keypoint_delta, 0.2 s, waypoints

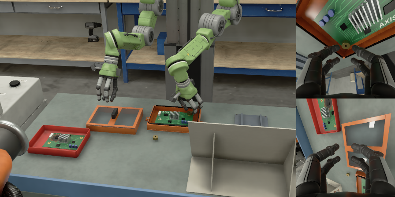R -222 780 1362, -19 88 -43, 28 47 84, 29, tips 19 -23 147, 18 22 146, -18 22 146, -18 -22 146. L 153 863 1389, 27 94 22, -62 0 78, 29, tips 19 22 147, 18 -22 147, -18 -23 146, -18 22 146. Base. Camera 917, -3 50 86, 100 5 0

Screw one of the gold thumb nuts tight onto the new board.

R500500500502503503499498495t500501499i500500500m500500500r500500500 L500509500503500496498500503t500499500i500501500m500501499r500499500 B500500500
